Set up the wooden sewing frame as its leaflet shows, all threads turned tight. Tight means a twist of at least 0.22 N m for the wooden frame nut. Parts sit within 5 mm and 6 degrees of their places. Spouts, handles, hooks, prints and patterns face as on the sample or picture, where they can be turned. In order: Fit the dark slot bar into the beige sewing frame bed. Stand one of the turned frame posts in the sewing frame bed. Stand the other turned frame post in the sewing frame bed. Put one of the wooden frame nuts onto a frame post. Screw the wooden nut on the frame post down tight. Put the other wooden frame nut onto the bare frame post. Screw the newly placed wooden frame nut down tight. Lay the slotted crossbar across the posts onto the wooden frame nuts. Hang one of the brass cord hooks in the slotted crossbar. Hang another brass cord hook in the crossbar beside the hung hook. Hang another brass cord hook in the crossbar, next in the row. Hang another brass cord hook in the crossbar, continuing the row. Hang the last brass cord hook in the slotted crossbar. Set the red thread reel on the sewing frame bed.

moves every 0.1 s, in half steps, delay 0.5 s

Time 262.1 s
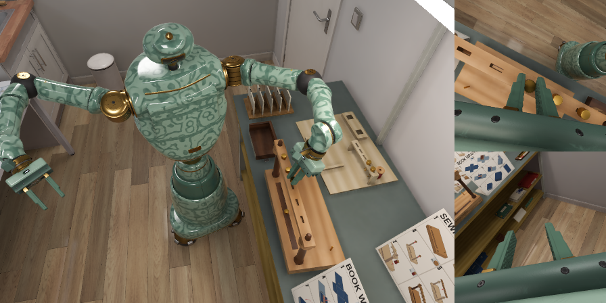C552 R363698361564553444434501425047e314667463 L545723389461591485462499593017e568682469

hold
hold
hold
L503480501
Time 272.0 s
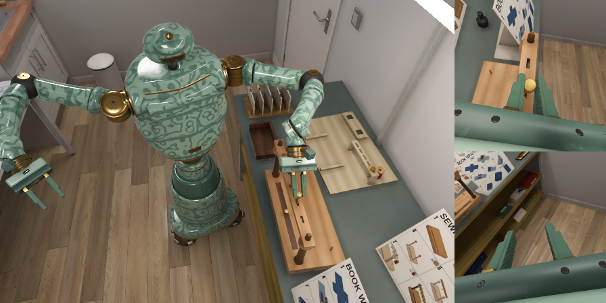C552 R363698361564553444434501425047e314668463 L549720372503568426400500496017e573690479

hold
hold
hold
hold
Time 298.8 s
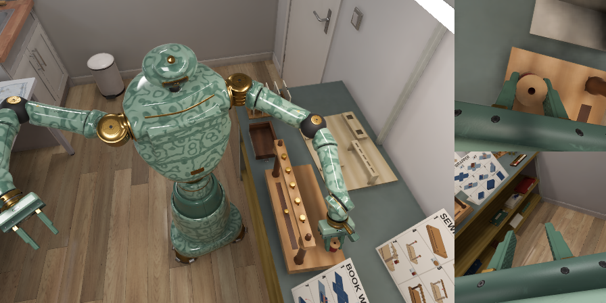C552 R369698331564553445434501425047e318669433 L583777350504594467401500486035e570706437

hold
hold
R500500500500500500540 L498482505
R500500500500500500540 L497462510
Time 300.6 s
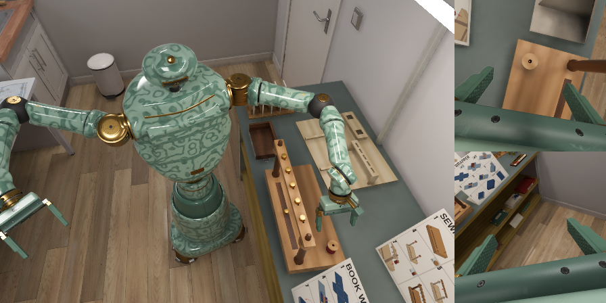C552 R368698331564553445434501424110e318669433 L582748360504594467401500486110e577692450

L498500501
hold
hold
hold
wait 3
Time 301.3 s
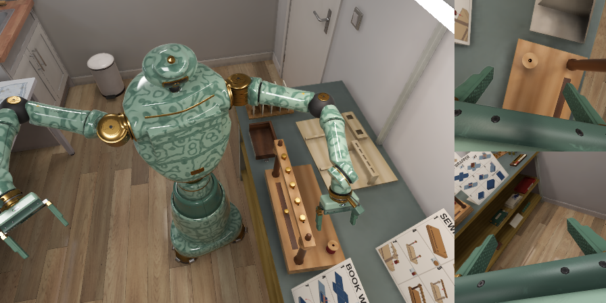C552 R368698331564553445434501425110e318668433 L582748360504594467401499486110e577692450

hold
hold
hold
hold
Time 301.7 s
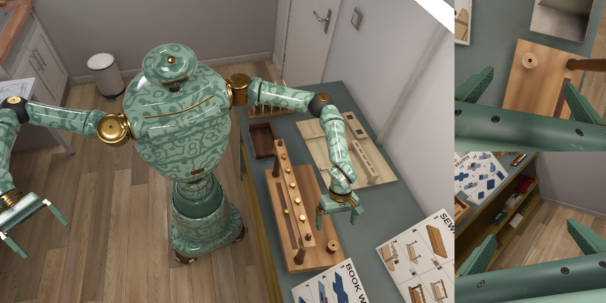C552 R368698331564553445434501425110e318668433 L582748360504594467401499486110e577692450

hold
hold
hold
hold
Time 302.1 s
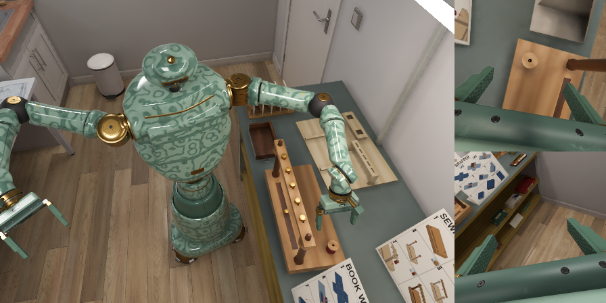C552 R368698331564553445434501425110e318668433 L582748360504594467401499486110e577692450

done
